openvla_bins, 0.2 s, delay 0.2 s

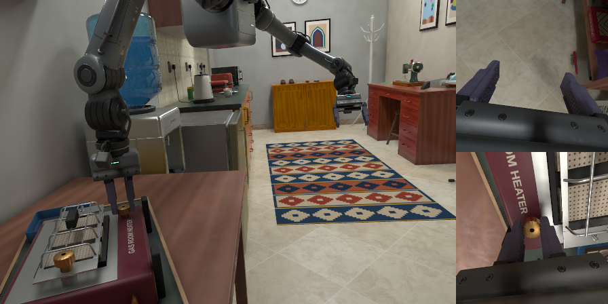R -234 120 718, 8 96 25, -95 15 -28, 27. L 477 -115 1235, -5 84 -54, -98 6 18, 94. Base. Camera 378, -8 -96 -25

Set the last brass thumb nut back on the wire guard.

122 110 123 128 125 127 49 128 128 128 128 128 128 255 128 128 128
